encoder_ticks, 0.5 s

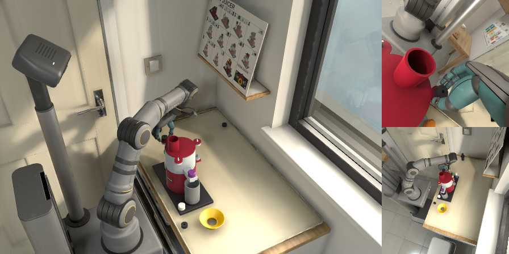R joints -37 24 -6 73 24 113 -142, 334 236 235, 0 -1 -100, -100 7 0, 28, tips 13 19 104, 18 60 105, 4 60 105. Torso joints 495. Base. Camera -70 -818 1177, 35 70 -62, 90 -45 0
1632,2326,1981,2881,2322,3333,431,28,13,19,104,18,60,105,4,60,105,495,0,0,2048

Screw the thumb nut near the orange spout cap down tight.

1650,2225,1942,3020,2430,3177,660,5,14,34,101,17,50,103,4,54,104,495,0,0,2048
